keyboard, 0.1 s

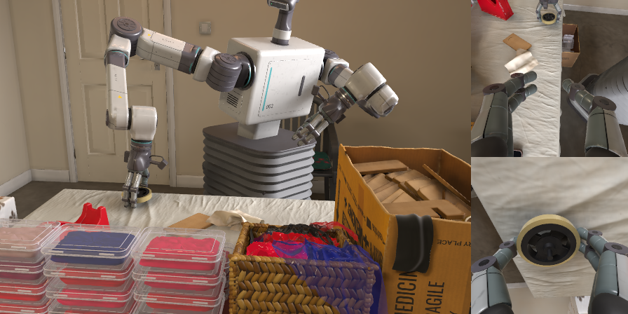R -289 485 1240, -14 99 3, -17 0 -99, 84, tips 0 -53 146, 12 48 147, -12 48 147. L 181 295 1225, -74 68 5, 6 0 100, 40, tips 0 29 145, 12 -28 146, -12 -28 146. Camera 504, 0 28 96, 100 -1 0

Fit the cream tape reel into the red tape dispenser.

R> x4
